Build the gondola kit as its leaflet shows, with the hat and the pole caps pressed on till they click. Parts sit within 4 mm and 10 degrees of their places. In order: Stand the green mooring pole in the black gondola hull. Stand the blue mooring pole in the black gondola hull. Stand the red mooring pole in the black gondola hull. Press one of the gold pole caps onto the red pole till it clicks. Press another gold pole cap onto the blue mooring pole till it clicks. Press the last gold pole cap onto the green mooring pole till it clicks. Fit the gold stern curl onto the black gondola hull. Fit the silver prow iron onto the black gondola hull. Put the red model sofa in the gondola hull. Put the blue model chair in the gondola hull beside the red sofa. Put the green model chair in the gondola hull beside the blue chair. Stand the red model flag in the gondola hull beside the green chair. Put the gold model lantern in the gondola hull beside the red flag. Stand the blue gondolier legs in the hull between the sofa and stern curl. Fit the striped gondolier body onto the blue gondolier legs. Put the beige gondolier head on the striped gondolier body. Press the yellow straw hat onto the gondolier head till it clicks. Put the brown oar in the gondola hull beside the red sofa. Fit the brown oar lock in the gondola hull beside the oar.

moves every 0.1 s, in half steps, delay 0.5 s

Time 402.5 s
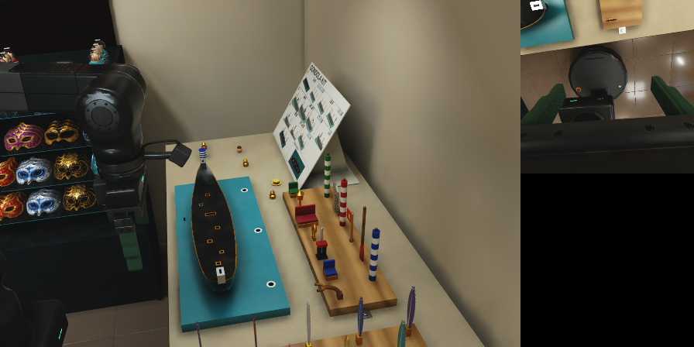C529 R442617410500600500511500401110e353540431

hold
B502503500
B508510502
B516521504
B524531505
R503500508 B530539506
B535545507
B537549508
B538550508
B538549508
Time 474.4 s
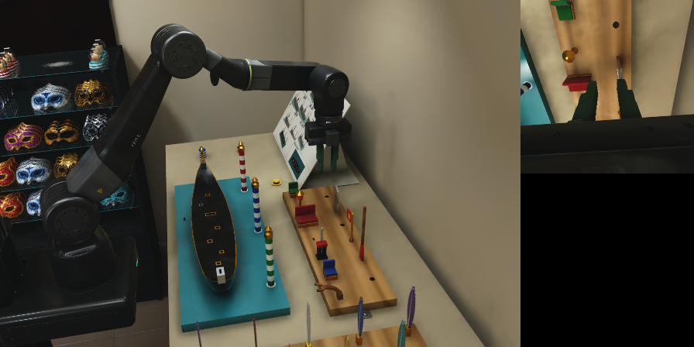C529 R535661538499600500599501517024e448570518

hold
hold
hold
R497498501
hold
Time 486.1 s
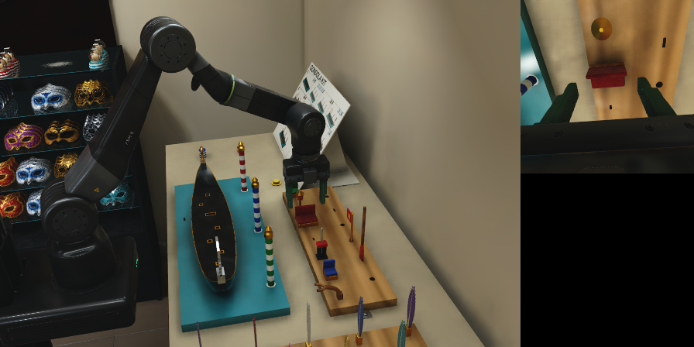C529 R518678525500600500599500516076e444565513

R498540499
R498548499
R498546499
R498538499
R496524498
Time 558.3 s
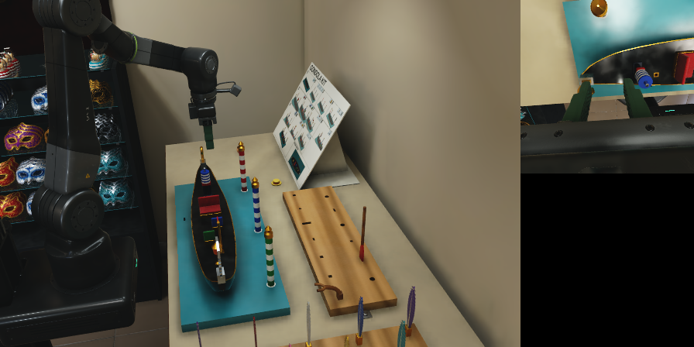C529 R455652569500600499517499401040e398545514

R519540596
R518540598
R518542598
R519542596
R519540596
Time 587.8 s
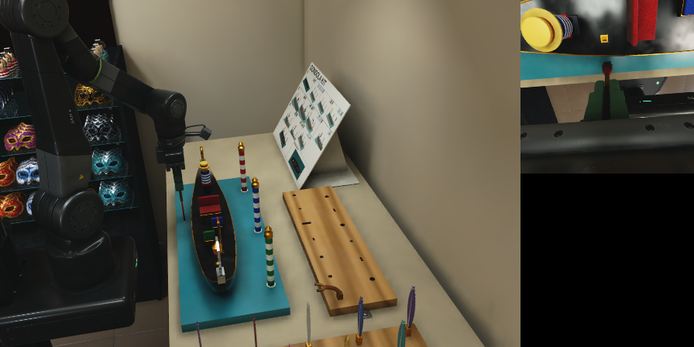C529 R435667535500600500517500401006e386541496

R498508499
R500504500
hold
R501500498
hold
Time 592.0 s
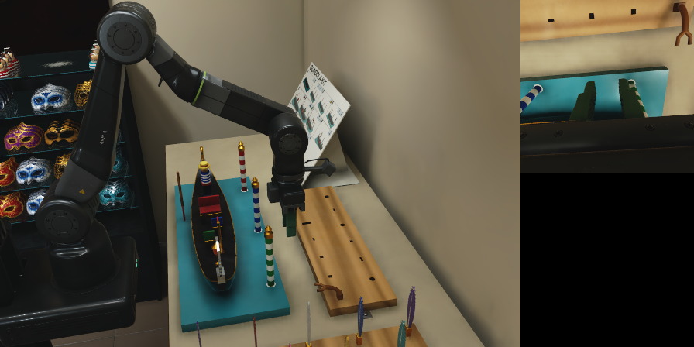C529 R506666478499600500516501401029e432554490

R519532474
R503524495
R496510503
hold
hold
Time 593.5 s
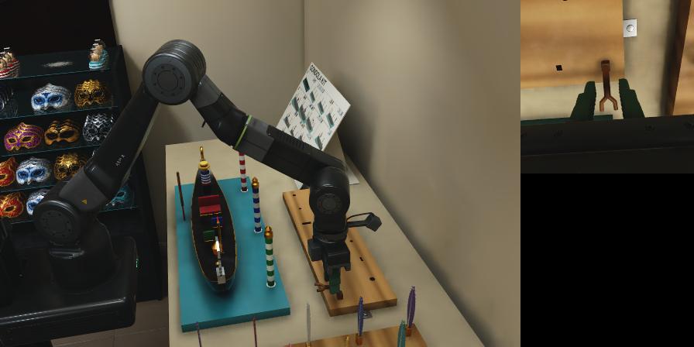C529 R525683452505600501516501401029e453569477

hold
hold
hold
hold
hold
R497490501
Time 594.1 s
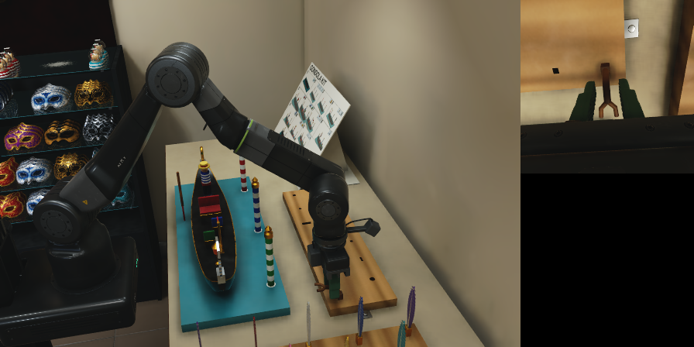C529 R525686452505600501516500401029e454570477

R497472501
R496452500
R493438501
R487424507
R478410520
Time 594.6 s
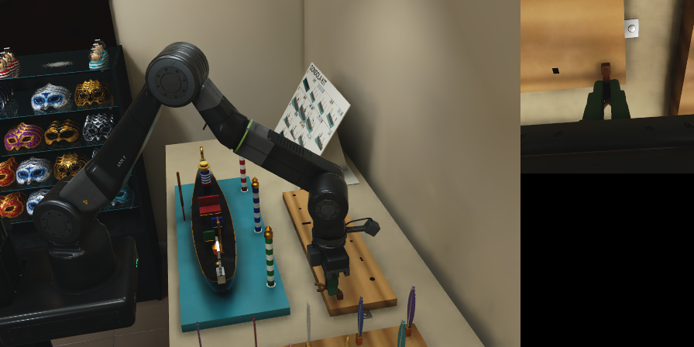C529 R525686452505600501516500401008e454570477

R466408534501500503500
R452418551
R444438565
R437456575
R432474579499500502500
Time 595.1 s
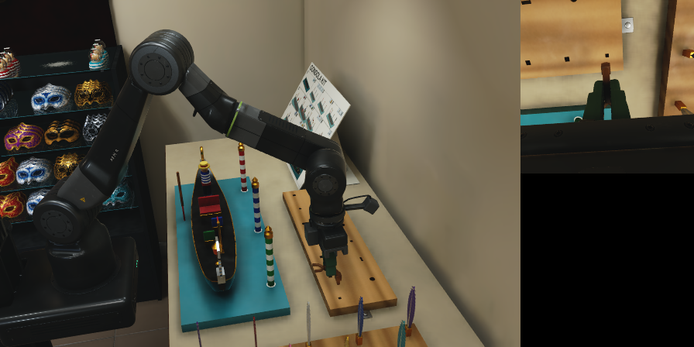C529 R523670453505600501516500401008e447564478

R429484582
R429488585
R428488584
R429488582501500503500
R430488583
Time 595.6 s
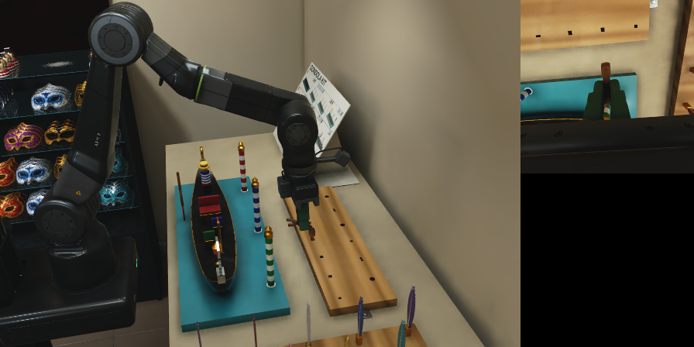C529 R510653469504600501516500401008e429552485

R430490583
R430490583
R430488583
R430488583501500503500
R429490582
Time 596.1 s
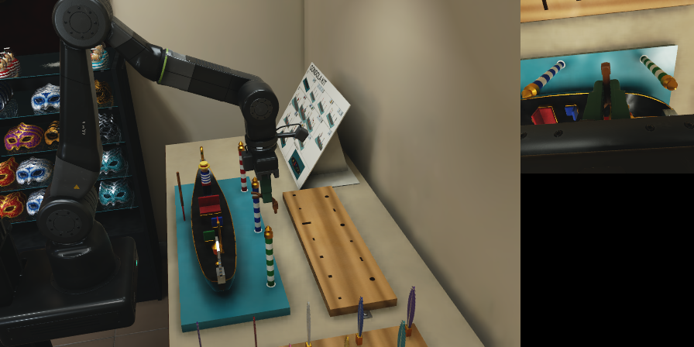C529 R491650492503600500516499401008e411545492

R429494582
R428504579
R427520572501500503500
R428538561
R431560547
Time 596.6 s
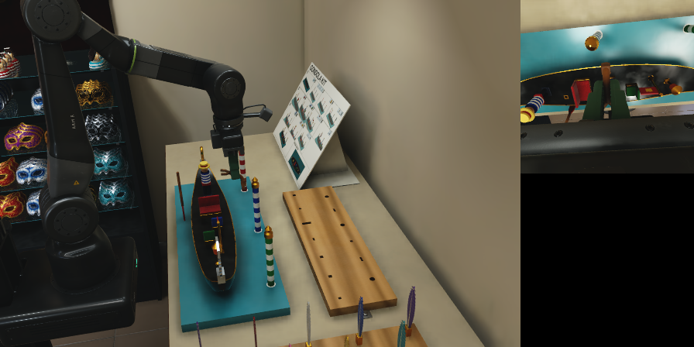C529 R472647515502600500516499401008e395541494

R440572531
R454574514503500504500
R467564503
R479548498
R488530498
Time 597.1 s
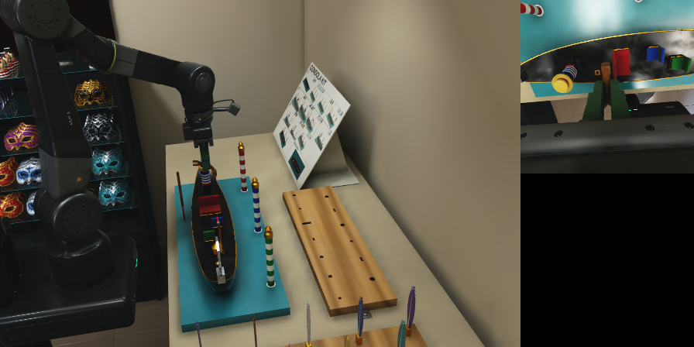C529 R453652534502600499516499401008e388541494

hold
hold
hold
R499502497
R498506499
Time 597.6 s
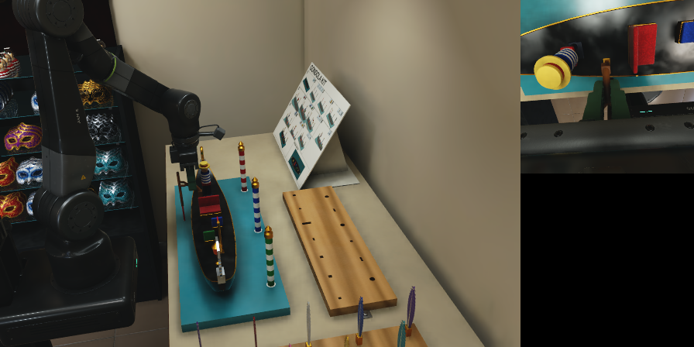C529 R443669537500600500516500401008e392542501

R498510499
R500510500
R501510498
R499508497
R498508499
R498510499
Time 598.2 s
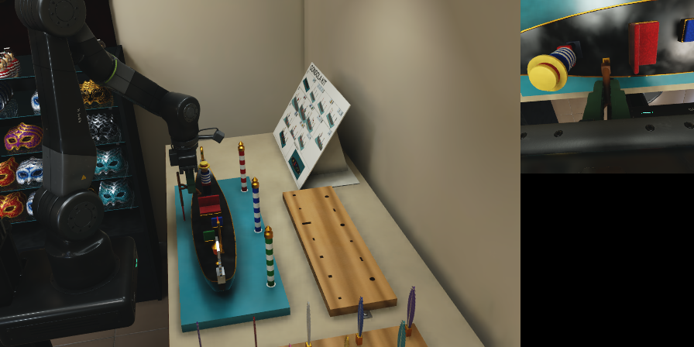C529 R442671537500600500516500401008e393542502

R498512499
R498510499
R498508499
hold
hold
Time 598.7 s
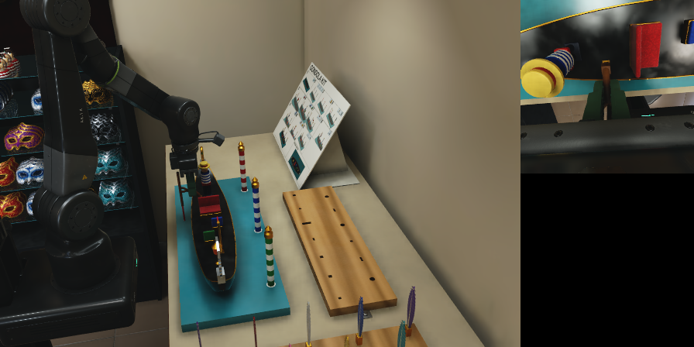C529 R443673537501600500516500401008e394542504

hold
R498498499500500500517
hold
hold
hold
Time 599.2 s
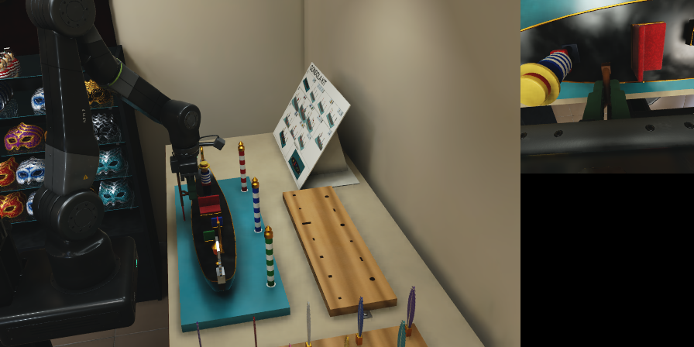C529 R443675537500600500516500401008e396543506

hold
hold
R501492498
R501474498
R504456497499500502500
R509446491499500506500
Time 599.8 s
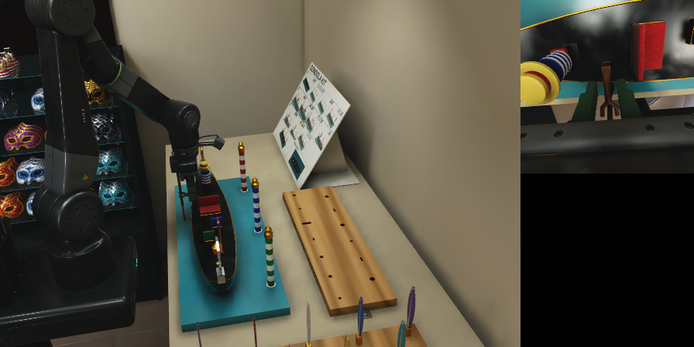C529 R442675537500600500516500401025e396543506

R518438487500500509500
R530426482498500512500
R536418479496500516500
R539414478495500518500
R537414477497500519500
R537414477498500517500
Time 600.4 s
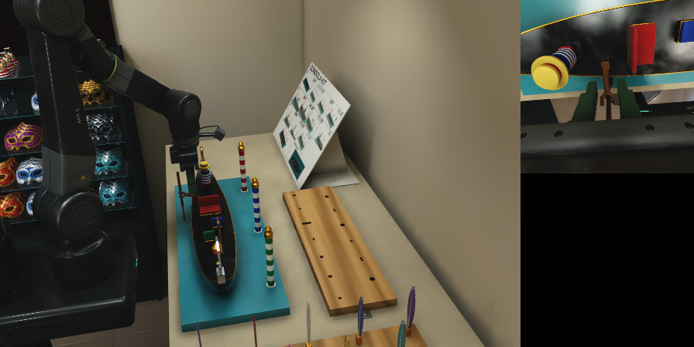C529 R443667536498600500516500401025e392542500

R535420478496500516500
R530430482497500514500
R526444485496498512500
R518458487497498510500
R511474492
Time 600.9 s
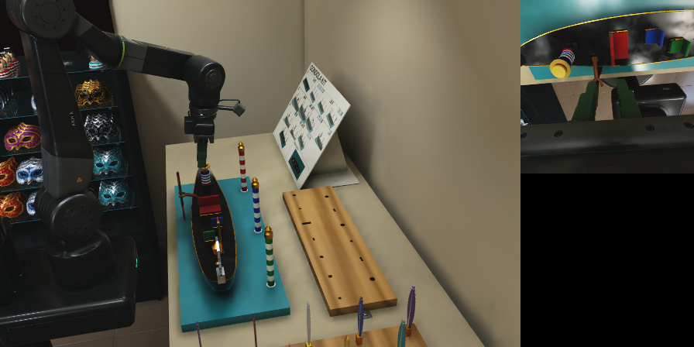C529 R453645531484599498516501401025e390541495

hold
hold
R498500499
hold
hold
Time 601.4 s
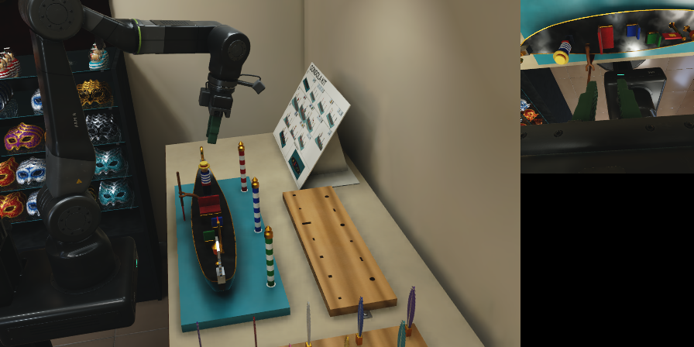C529 R460627526472596496517500401025e395542496

hold
hold
hold
hold
hold
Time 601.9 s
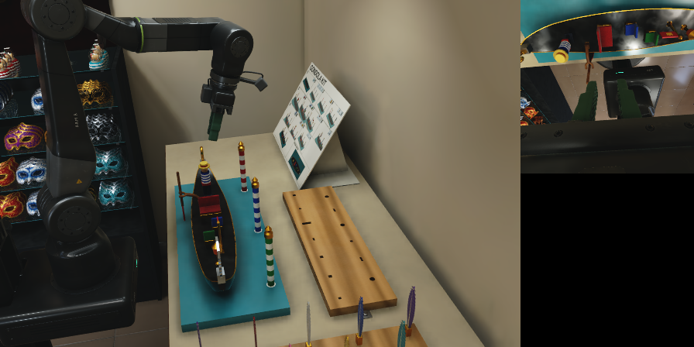C529 R461626526472596495517500401025e395542496

hold
hold
hold
hold
hold
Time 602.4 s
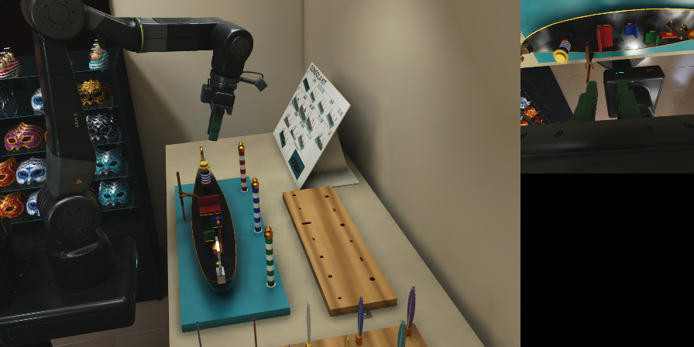C529 R461626526472596495517500401025e395542496

done
